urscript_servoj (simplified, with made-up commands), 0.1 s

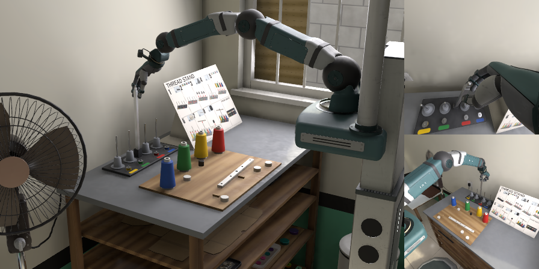R joints 5 62 49 36 38, 834 -41 265, 7 37 -93, 80 -57 -16, 20, tips 15 29 124, 24 65 126, 6 64 125. Torso joints 737. Base. Camera -328 1674 846, 43 -84 -34, -89 -46 0
servoj([0.0955, 1.0840, 0.8598, 0.6206, 0.6661])
rq_move(201)
set_thumb([0.015, 0.029, 0.124])
set_index([0.024, 0.065, 0.126])
set_middle([0.006, 0.064, 0.125])
set_torso([0.737])
set_base([0.000, 0.000, 0.0000])

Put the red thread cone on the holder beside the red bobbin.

servoj([0.0988, 1.0673, 0.8910, 0.6038, 0.6577])
rq_move(185)
set_thumb([0.015, 0.023, 0.124])
set_index([0.024, 0.070, 0.126])
set_middle([0.006, 0.070, 0.125])
set_base([0.000, 0.000, -0.0001])
